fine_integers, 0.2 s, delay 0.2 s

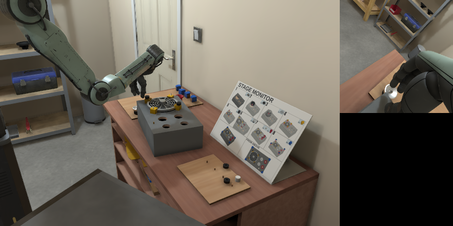R 573 216 166, 1 -1 -100, -14 99 -1, 32, tips 20 31 149, 31 83 150, 8 82 150, -13 49 80. Base. Camera -69 -1046 747, 49 75 -45, 83 -56 -2
57300,21606,16609,-2145,31275,-121,3242,2027,3097,14903,3091,8267,15016,835,8232,14989,-1350,4869,7974,0,0,0

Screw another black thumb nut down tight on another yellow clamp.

57720,18878,16746,-2168,31280,-60,3304,1992,2983,14864,3088,8271,15014,833,8227,14992,-1348,4868,7984,16,0,-1
